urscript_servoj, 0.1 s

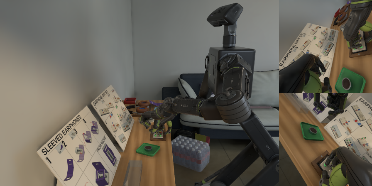R joints 12 6 -55 109 -8 -74 32, 368 68 14, 8 5 -100, 90 43 9, 6, tips 17 31 106, 18 61 107, 7 43 74, -10 40 66, -21 39 59. L joints 40 72 -65 123 41 -30 12, 435 221 110, 34 0 -94, -62 75 -22, 7, tips 18 -31 107, 18 -63 108, 6 -43 74, -10 -40 66, -21 -40 59. Torso joints 424. Base. Camera 310 1217 567, 15 -96 -25, -99 -15 -3
servoj([0.2022, 0.1127, -0.9520, 1.9109, -0.1407, -1.2927, 0.5612]) # right
rq_move(239) # right
set_thumb([0.017, 0.031, 0.106]) # right
set_index([0.018, 0.061, 0.107]) # right
set_middle([0.007, 0.043, 0.074]) # right
set_ring([-0.010, 0.040, 0.066]) # right
set_little([-0.021, 0.039, 0.059]) # right
servoj([0.6996, 1.2645, -1.1377, 2.1541, 0.7171, -0.5205, 0.2043]) # left
rq_move(237) # left
set_thumb([0.018, -0.031, 0.107]) # left
set_index([0.018, -0.063, 0.108]) # left
set_middle([0.006, -0.043, 0.074]) # left
set_ring([-0.010, -0.040, 0.066]) # left
set_little([-0.021, -0.040, 0.059]) # left
set_torso([0.424])
set_base([0.000, 0.000, 0.0000])

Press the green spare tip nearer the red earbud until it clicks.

servoj([0.1966, 0.1223, -0.9503, 1.8923, -0.1371, -1.2813, 0.5613]) # right
rq_move(234) # right
set_index([0.016, 0.065, 0.111]) # right
servoj([0.7014, 1.2636, -1.1381, 2.1530, 0.7198, -0.5216, 0.2024]) # left
rq_move(238) # left
set_ring([-0.010, -0.040, 0.065]) # left
set_base([0.000, 0.000, 0.0001])
